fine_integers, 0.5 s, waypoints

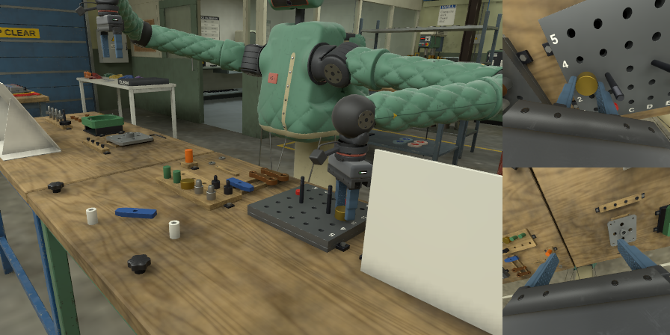R 737 -228 363, 0 0 -100, 0 -100 0, 110. L 577 647 47, 0 0 -100, -45 -89 0, 37. Base. Camera 1212 1075 382, -61 -73 -31, -77 64 1
73672,-22821,36283,31393,0,-27,11000,57733,64658,4741,30557,-7291,-42,3677,0,0,0

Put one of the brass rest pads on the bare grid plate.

73640,-22821,36303,31393,0,-28,11000,57783,64681,4261,30567,-7303,13,2709,1,3,-3
